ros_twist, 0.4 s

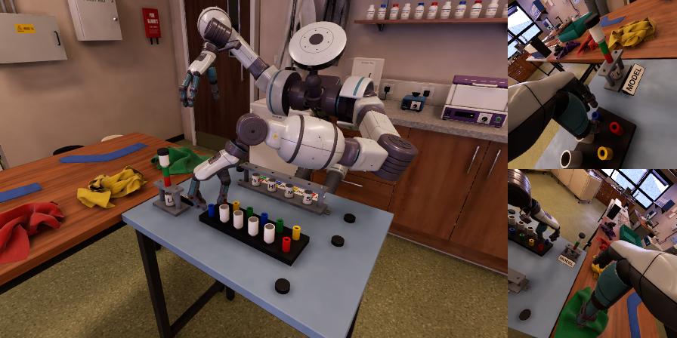R 658 -218 1151, 0 0 -100, 100 0 0, 119, tips 21 -14 152, 30 130 154, 6 130 155. L 899 39 922, 0 0 -100, -82 57 0, 31, tips 22 -32 153, 33 -83 155, 9 -84 154. Camera 1387 544 1374, -73 -52 -45, -59 81 1

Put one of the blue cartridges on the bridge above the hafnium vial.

right_twist: {linear: {x: 0.000, y: 0.000, z: 0.000}, angular: {x: 0.00, y: 0.00, z: 0.00}}
right_gripper: {position: 0.119}
right_thumb: {thumb_x: 0.000, thumb_y: 0.000, thumb_z: 0.000}
right_index: {index_x: 0.000, index_y: 0.000, index_z: 0.000}
right_middle: {middle_x: 0.000, middle_y: 0.000, middle_z: 0.000}
left_twist: {linear: {x: 0.000, y: 0.000, z: -0.042}, angular: {x: 0.00, y: 0.00, z: 0.00}}
left_gripper: {position: 0.031}
left_thumb: {thumb_x: 0.000, thumb_y: 0.000, thumb_z: 0.000}
left_index: {index_x: 0.000, index_y: 0.000, index_z: 0.000}
left_middle: {middle_x: 0.000, middle_y: 0.000, middle_z: 0.000}
